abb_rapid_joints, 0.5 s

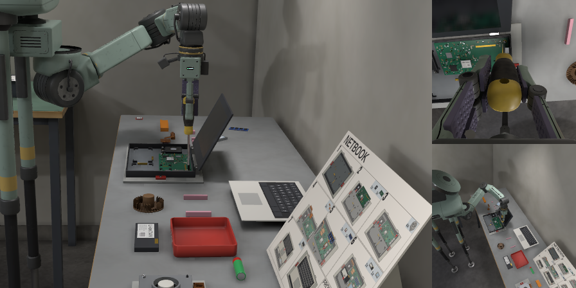R joints -37 113 70 113 -119 -98 -77, 589 -174 190, 0 0 -100, -8 -100 0, 31. Torso joints 598. Base. Camera 486 -1881 592, 10 96 -28, 99 -9 4
MoveAbsJ [-37.4,113.3,70.1,112.5,-119.2,-97.9,-76.6], vmax, fine, tool0;
g_MoveTo 30.8;
Set_torso [597.9];
Set_base [0.0,0.0,0.0];

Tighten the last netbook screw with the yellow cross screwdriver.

MoveAbsJ [-37.2,112.8,70.5,112.8,-118.7,-97.6,-104.3], vmax, fine, tool0;
g_MoveTo 21.3;
Set_torso [598.7];
Set_base [0.0,0.1,0.0];
